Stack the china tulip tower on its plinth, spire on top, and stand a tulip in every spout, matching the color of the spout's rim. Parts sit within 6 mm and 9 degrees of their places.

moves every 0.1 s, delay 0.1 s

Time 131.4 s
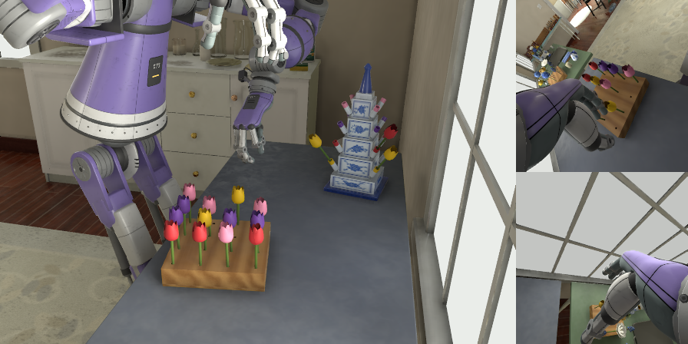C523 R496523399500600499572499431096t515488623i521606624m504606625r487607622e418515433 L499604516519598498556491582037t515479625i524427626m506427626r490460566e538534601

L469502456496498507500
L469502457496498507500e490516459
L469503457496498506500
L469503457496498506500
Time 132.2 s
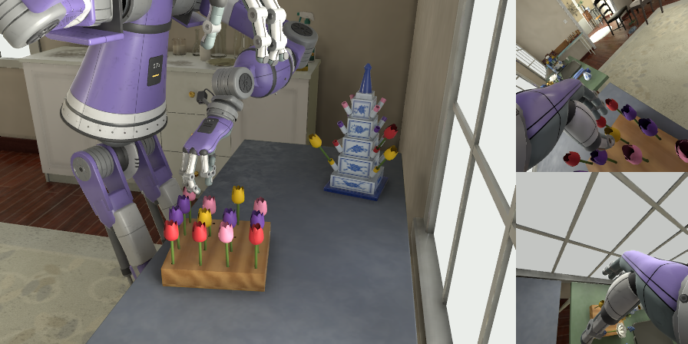C523 R496523399500600499572500431096t515488623i521606624m504606625r487607622e418515433 L470606476498599489550511586037t515479625i524427626m506427626r490460566e525551563

L474507463497498505500e477511470
L480510471497499504500e478515479
L488513483e481519492
L495511492499500501500e487517500
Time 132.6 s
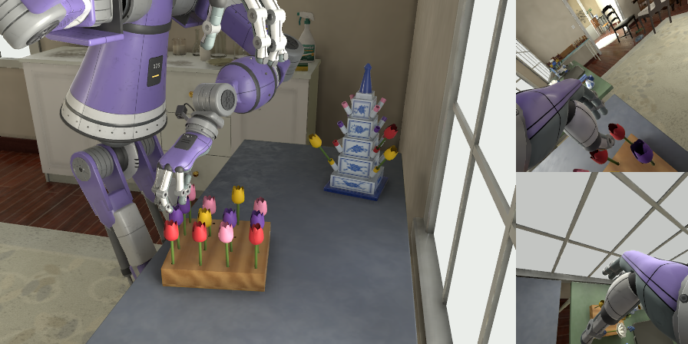C523 R496523399500600500572500431096t515488623i521606624m504606625r487607622e418515433 L461610464492599486548516586037t515479625i524427626m506427626r490460566e517555554

Le494509502
L501502500
hold
hold
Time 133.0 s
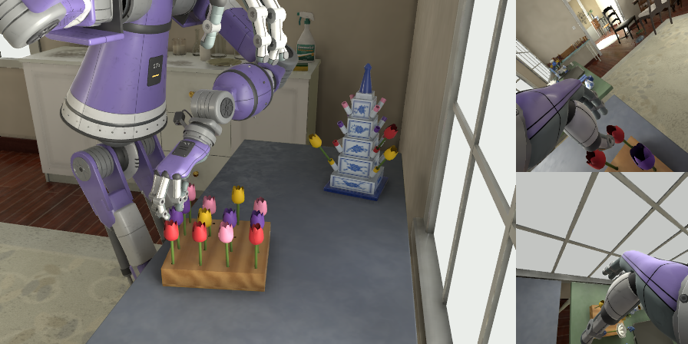C523 R496523399500600499572499431096t515488623i521606624m504606625r487607622e418515433 L460612463492599485548517586037t515479625i524427626m506427626r490460566e514559554

hold
L500506500
L499512499e494511503
L499518499499500500500e489518505
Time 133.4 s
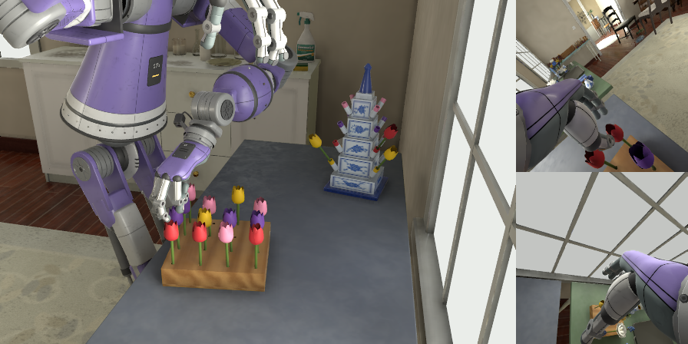C523 R496523399500600499572500431096t515488623i521606624m504606625r487607622e418515433 L460614463492599485548517586037t515479625i524427626m506427626r490460566e514560554

L499521499e486520506
L500518499e487516505
L499514500e490512503
L500507500
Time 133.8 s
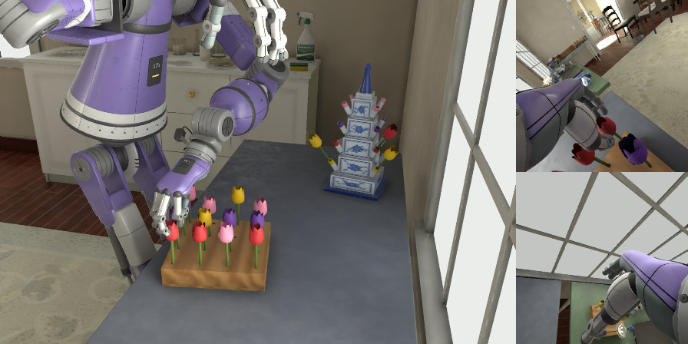C523 R496523399500600499572499431096t515488623i521606624m504606625r487607622e418515433 L460621463492598485548518586037t515479625i524427626m506427626r490460566e508567556

hold
hold
Lt500495500i500504500m500503500
Lt500493500i500506500m500509500
Li500506500m500505500
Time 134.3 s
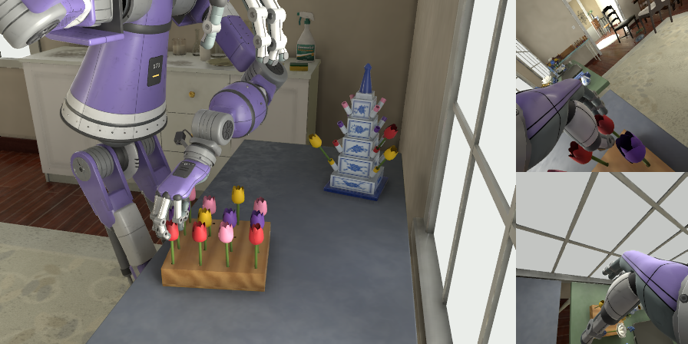C523 R496523399500600499572500431096t515488623i521606624m504606625r487607622e418515433 L460622463492598484548518586036t515479625i524428626m506427626r490460566e507569557

Lt500494500i500506500m500506500
Lt500498499i500502499m500501499
Lt500498499m500502499r500500499
hold
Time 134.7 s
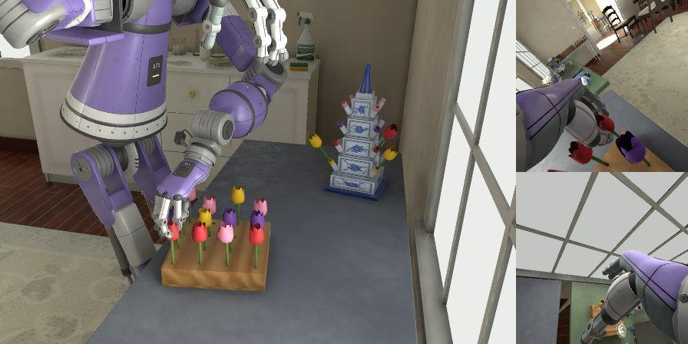C523 R496523399500600499572500431096t515488623i521606624m504606625r487607622e418515433 L460622463492598484548518586024t515473625i524434626m506434626r490460566e507569557

hold
Lr500500499
hold
L500499500
L500493500
L500486500
L500479500
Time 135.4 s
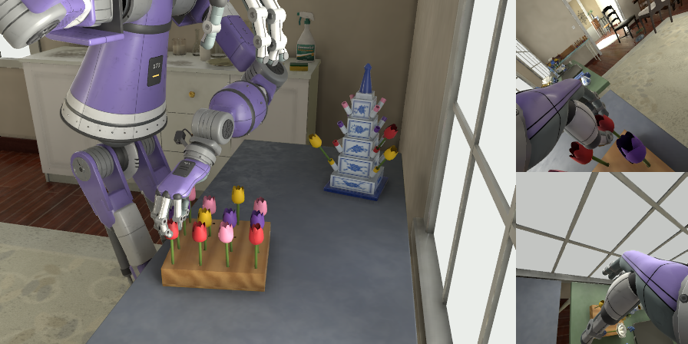C523 R496523399500600500572500431096t515488623i521606624m504606625r487607622e418515433 L460621463492598484548518586024t515473624i524434625m506434625r490460564e508568557

L500474500
L500476500
L500483500
L500491500
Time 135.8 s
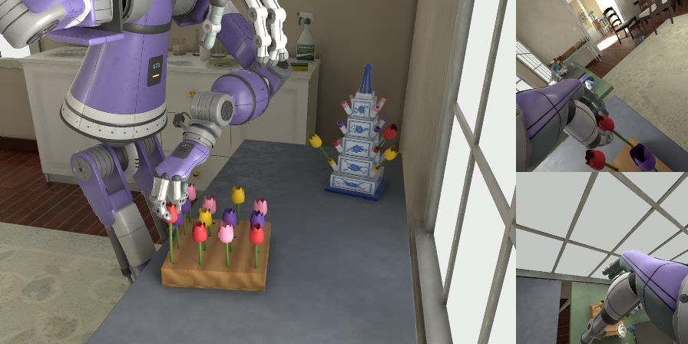C523 R496523399500600499572500431096t515488623i521606624m504606625r487607622e418515433 L460612463492598484548518586024t515473624i524434625m506434625r490460564e510565556

hold
hold
L500492500
L500482500
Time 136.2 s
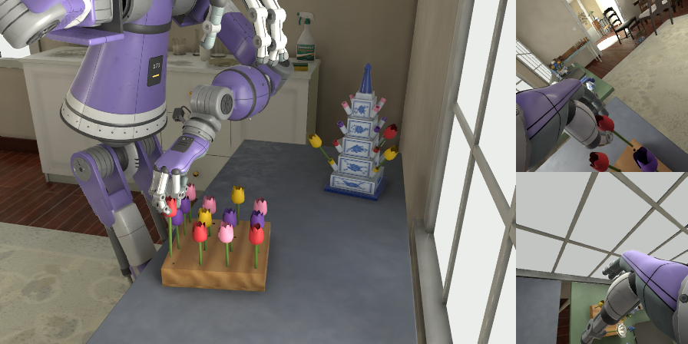C523 R496523399500600500572500431096t515488623i521606624m504606625r487607622e418515433 L460609463492598484548518586024t515473624i524434625m506434625r490460564e511564556

L502469502501500500500
L505461507501501499500e517476497
L510456514502502497500e523469500
L514456520503503495500e523469504
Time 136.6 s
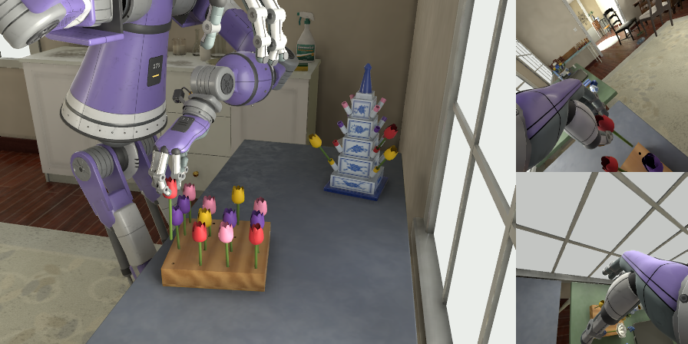C523 R496523399500600500572500431096t515488623i521606624m504606625r487607622e418515433 L461597464492599485548517586023t515472624i524434625m506434625r490460564e515559555

L517457524503503495500e523470509
L520458528503504494500
L523466532504504493500
L525471536505504493500
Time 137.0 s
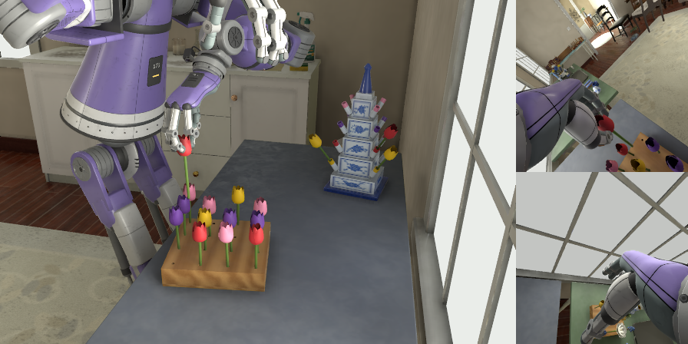C523 R496523399500600500572500431096t515488623i521606624m504606625r487607622e418515433 L468579474500599488553510584023t515472624i524434625m506434625r490460564e525546559

L528479540505504493500
L529487541504505493500
L531494543504505493500
L531499543504504494500
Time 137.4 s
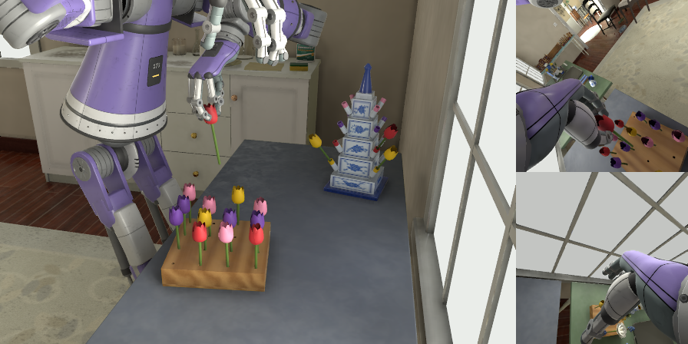C523 R496523399500600500572500431096t515488623i521606624m504606625r487607622e418515433 L480570490510599494559499581023t515472624i524434625m506434625r490460564e534537571

L531503543505504494500
L531506543505504494500e507491545
L531508544504504493500
L530509543504504493500
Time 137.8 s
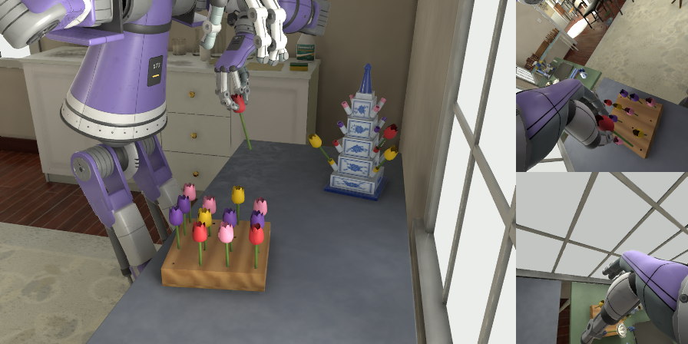C523 R496523399500600500572500431096t515488623i521606624m504606625r487607622e418515433 L494570509519598498563489577023t515472624i524434625m506434625r490460564e538533589

L530510544504504494500
L530509543504504494500
L531509543504504494500
L530508542504503494500
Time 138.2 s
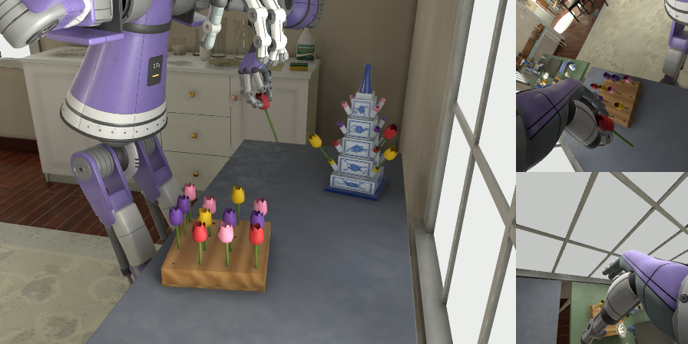C523 R496523399500600500572500431096t515488623i521606624m504606625r487607622e418515433 L507574527528596501566480573023t515472624i524434625m506434625r490460564e538532611

L530508542504503494500
L530508542504504493500
L530509543504504493500
L531510544504504494500
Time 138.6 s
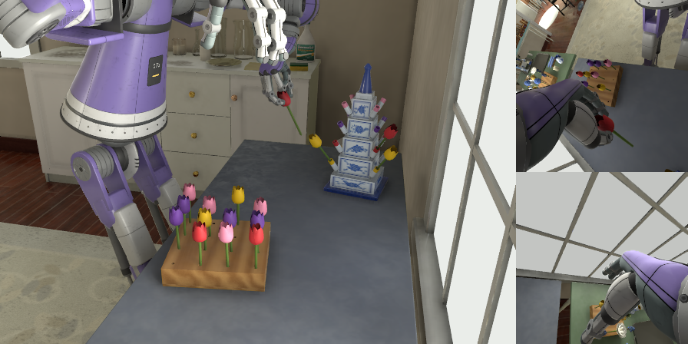C523 R496523399500600500572500431096t515488623i521606624m504606625r487607622e418515433 L521577545537593504567470568023t515472624i524434625m506434625r490460564e531529630

L530512540503503495500
L528515534503502495500
L524518524502502496500
L519519514
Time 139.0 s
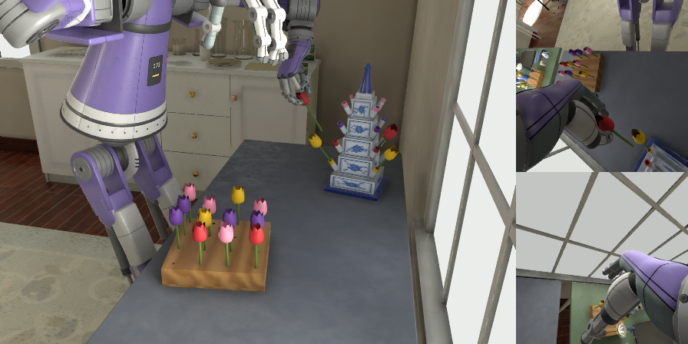C523 R496523399500600500572500431096t515488623i521606624m504606625r487607622e418515433 L535583564545589506567461563023t515472624i524434625m506434625r490460564e521527646

L513516507e498499503
L508512503
L504506501
hold
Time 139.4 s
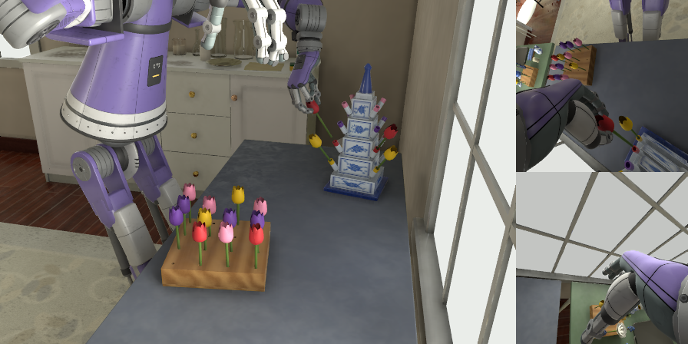C523 R496523399500600500572500431096t515488623i521606624m504606625r487607622e418515433 L540589567546589506568460562023t515472624i524434625m506434625r490460564e521527647

hold
hold
L501501500
L502503500
L503504500
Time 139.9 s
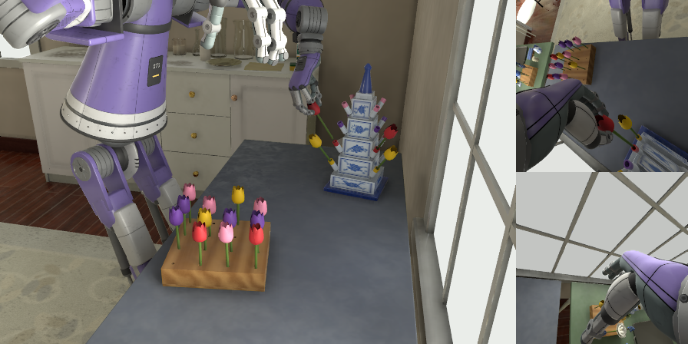C523 R496523399500600499572500431096t515488623i521606624m504606625r487607622e418515433 L541590567546588506568460562023t515472624i524434625m506434625r490460564e521527647

L503504500
L503504500
L502504500
L502503500
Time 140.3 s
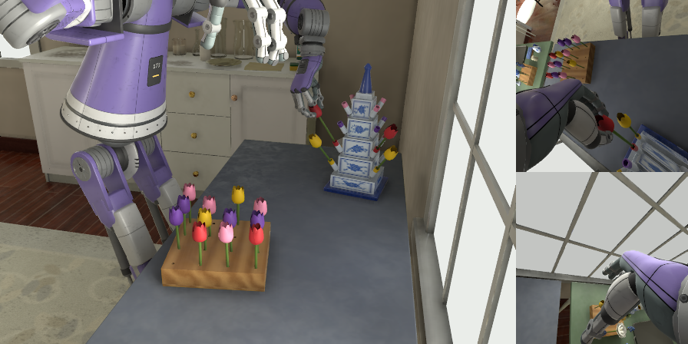C523 R496523399500600499572500431096t515488623i521606624m504606625r487607622e418515433 L542592567546588506568460562023t515472624i524434625m506434625r490460564e521528646

L502502501
L502503501
L502504501
L502504501
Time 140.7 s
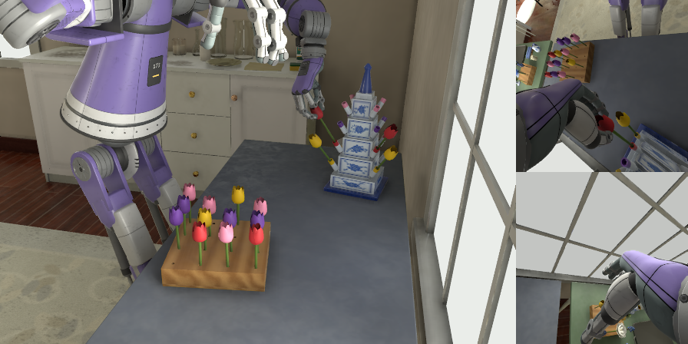C523 R496523399500600499572500431096t515488623i521606624m504606625r487607622e418515433 L543593567546588506568460562023t515472624i524434625m506434625r490460564e521528646

L503504501
L503504501
L503504501
L503504501
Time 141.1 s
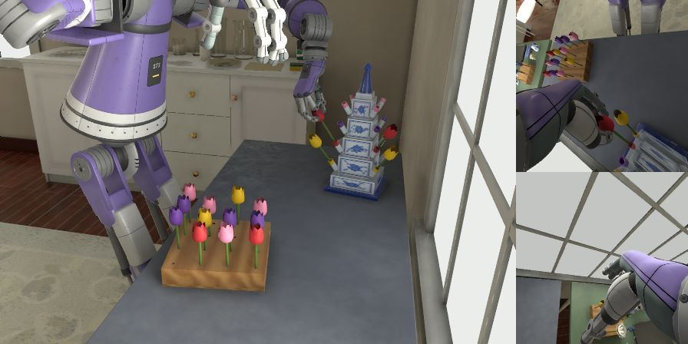C523 R496523399500600499572500431096t515488623i521606624m504606625r487607622e418515433 L544595567546588506568460562023t515472624i524434625m506434625r490460564e521528646

L503505501
L503505501t499499500
L503505501
L503504501
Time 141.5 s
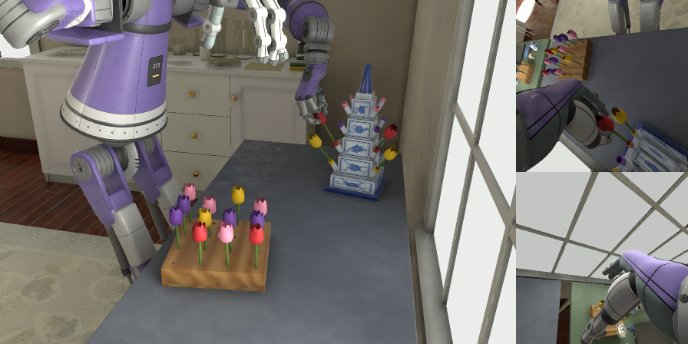C523 R496523399500600499572500431096t515488623i521606624m504606625r487607622e418515433 L545597568546588506568460562023t515472624i524434625m506434625r490460564e521529646

L503504501t500499500
L502503501
hold
hold
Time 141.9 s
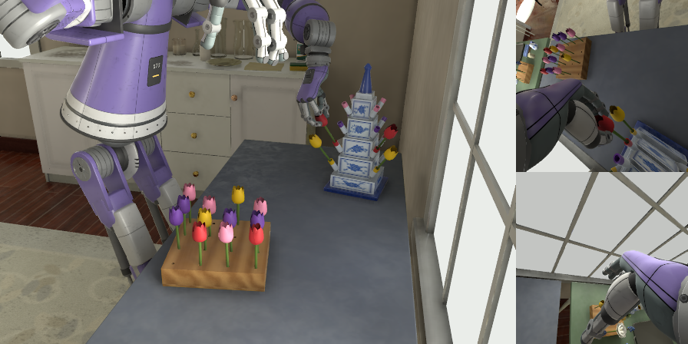C523 R496523399500600499572500431096t515488623i521606624m504606625r487607622e418515433 L546598568546588506568460562023t515472624i524434625m506434625r490460564e521529646

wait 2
Lt499500500m500501500
L501501500t500501500i500499500m500499500
Lt500502500i500498500m500498500
Lt500503500i500497500m500497500
Lt500505500i500496500m500496500
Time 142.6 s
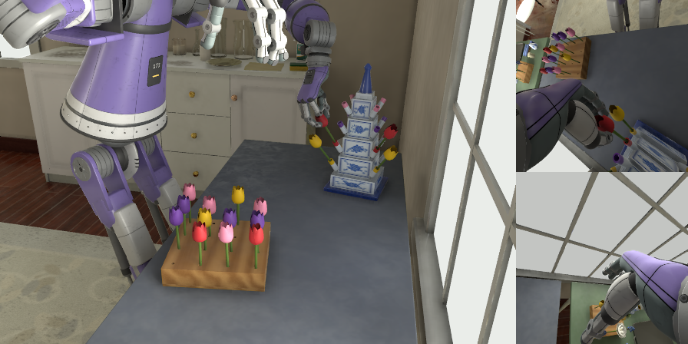C523 R496523399500600499572500431096t515488623i521606624m504606625r487607622e418515433 L547599568546588506568460562026t514474625i524433625m506433625r490460564e521530645

Lt500505500i500495500m500495500r500500501
Lm500496500
hold
Lt501501500i500499501r500500501
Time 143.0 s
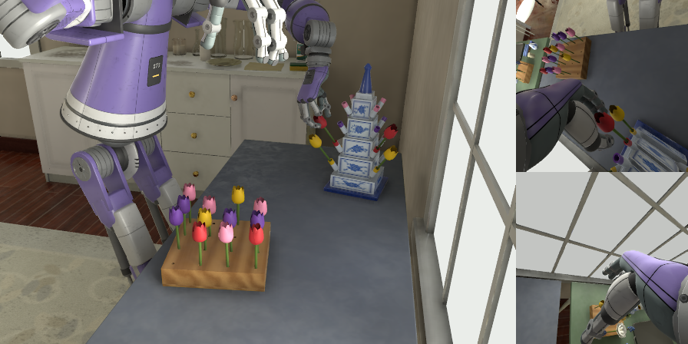C523 R496523399500600499572500431096t515488623i521606624m504606625r487607622e418515433 L547599568546588506568460562036t514479624i524428625m506428625r490460565e521530645

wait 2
L498496500
L493489498
L486481494
L477475488500500502500
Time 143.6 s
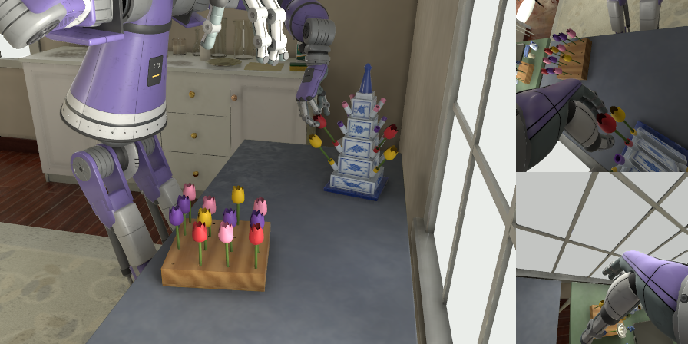C523 R496523399500600499572500431096t515488623i521606624m504606625r487607622e418515433 L545597568546588506568460562037t515479624i524427626m506427625r490460566e521529646

L469480480499500504500
L465494470498500506500
L463505463498500508500
L463509462497500510500e517515470
